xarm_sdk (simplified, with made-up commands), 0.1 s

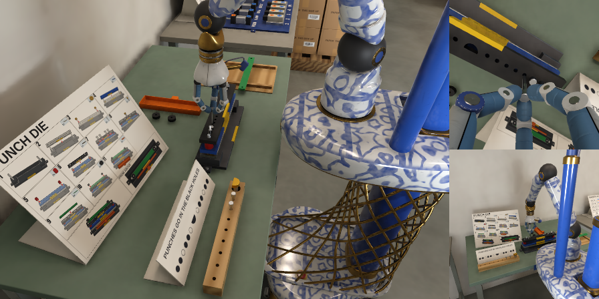R 424 85 985, 0 0 -100, 1 100 0, 6, tips 0 -11 146, 10 6 146, -9 5 146. Base. Camera 233 854 1530, 15 -73 -66, -98 -20 0
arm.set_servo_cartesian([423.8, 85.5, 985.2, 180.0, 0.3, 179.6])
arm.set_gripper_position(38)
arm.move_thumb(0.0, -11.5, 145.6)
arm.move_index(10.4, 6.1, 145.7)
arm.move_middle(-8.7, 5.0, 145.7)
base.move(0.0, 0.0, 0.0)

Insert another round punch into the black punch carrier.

arm.set_servo_cartesian([423.7, 85.5, 983.0, 180.6, -0.1, 179.6])
arm.set_gripper_position(0)
arm.move_thumb(0.0, -1.4, 139.8)
arm.move_index(-2.8, -1.4, 137.6)
arm.move_middle(3.9, -2.8, 137.2)
base.move(0.0, 0.2, 0.0)
